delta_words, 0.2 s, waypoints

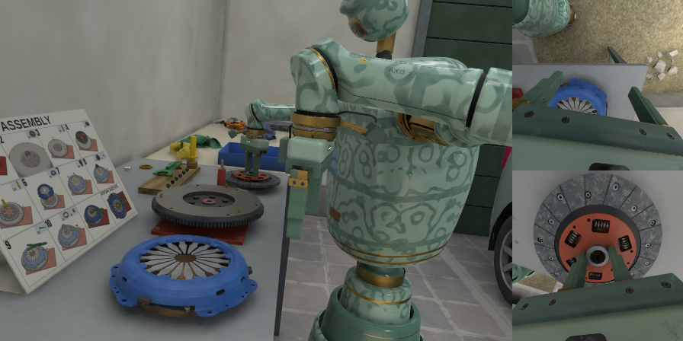R 13 330 1393, -1 100 0, -57 0 82, 37. L 89 197 572, 0 100 0, -32 0 -95, 110. Base. Camera 386, 2 23 97, 100 -9 0

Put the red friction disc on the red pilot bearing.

R up 3 tipaway 1 close 10 L right 0 tipaway 0
